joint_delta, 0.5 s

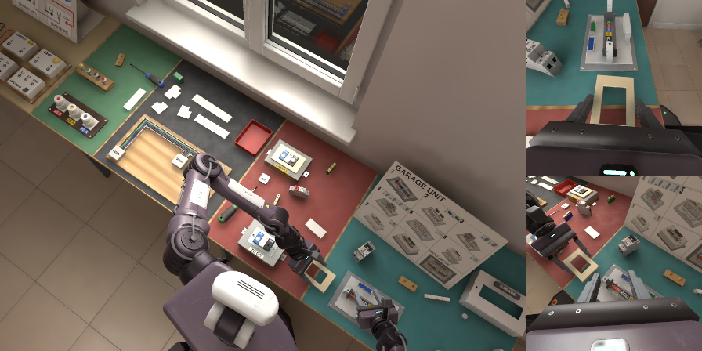R joints 58 86 -85 129 -27 -2 -114, 417 -179 165, 40 58 -71, 82 -57 0, 50. L joints 57 45 -100 109 -24 -10 -127, 372 -19 41, 11 -67 -73, -99 -16 0, 75. Torso joints 806. Base. Camera 72 -61 1508, 26 28 -92, 75 -67 1

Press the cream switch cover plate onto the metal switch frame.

R499500499500502498499500 L586640537668412512583491 T501 B500500500
